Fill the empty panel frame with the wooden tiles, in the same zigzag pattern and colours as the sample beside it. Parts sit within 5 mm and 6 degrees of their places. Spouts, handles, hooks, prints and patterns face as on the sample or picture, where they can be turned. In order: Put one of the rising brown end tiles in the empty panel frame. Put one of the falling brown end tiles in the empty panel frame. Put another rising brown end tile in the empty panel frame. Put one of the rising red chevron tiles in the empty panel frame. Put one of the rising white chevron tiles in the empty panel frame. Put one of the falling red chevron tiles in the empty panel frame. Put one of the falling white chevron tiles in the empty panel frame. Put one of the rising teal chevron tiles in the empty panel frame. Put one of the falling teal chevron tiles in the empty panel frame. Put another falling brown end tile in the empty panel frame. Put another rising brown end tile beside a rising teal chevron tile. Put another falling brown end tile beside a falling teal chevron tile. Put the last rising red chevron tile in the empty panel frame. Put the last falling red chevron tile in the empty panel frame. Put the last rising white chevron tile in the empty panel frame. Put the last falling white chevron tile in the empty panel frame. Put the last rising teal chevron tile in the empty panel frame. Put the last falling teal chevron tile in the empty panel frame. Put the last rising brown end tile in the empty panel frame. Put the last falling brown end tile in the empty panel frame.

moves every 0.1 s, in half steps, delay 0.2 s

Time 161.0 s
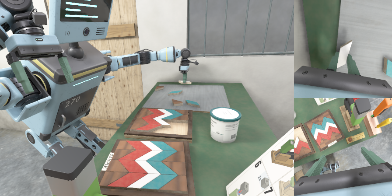C521 R436530363527594479457492410110e370522335 L567598582500600500463500407026e490547582

L468494414500486500500
L465498404500486500500e489498511
L465498404499484502500e497494503
L465500404497484501500e503496497
L464502402497486501500e510500491
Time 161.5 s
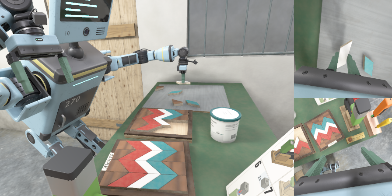C521 R436530363527594479457492410110e370521335 L560595563501600501475501403026e486547586

L466500402500486500500e512498487
L465500404500486500500
L463500403499486502500
L465500404497484501500
L466500402498484499500
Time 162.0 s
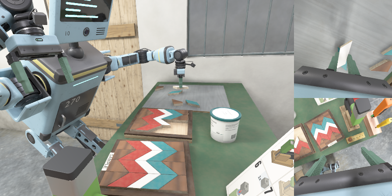C521 R436530363527594479457492410110e370522335 L551595537501600501489501401026e489546583

L467500405500486500500
L465500404500486500500e530494456
L463500403499484502500e529490454
L464498406499484502500
L464502406500486500500
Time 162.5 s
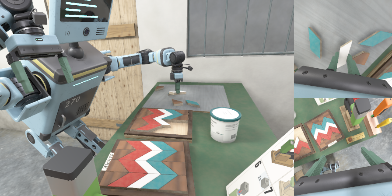C521 R436530363527594479457492410110e370522335 L541595511500600500502500400026e496546574

L465502404498486499500
L466500402498486499500
L465498404500486500500e527492427
L465500404500486500500
L465498404500484500500
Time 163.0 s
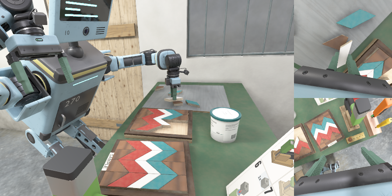C521 R436530363527594479457492410110e370521335 L532595488500600500515500401026e504546558

L465500404499484502500
L463500403497486501500
L465500404498486499500e508496417
L465500404500486500500e502490408
L465500404500486500500
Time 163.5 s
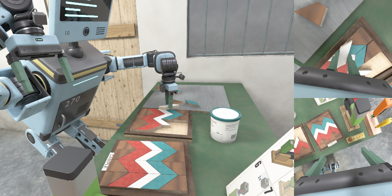C521 R436530363527594479457492410110e370521335 L522595460500600500530500405026e509545536

L465500404500486500500
L466502407500486500500
L468502414498484499500
L471506426498486499500e482498428
L479508444500488500500
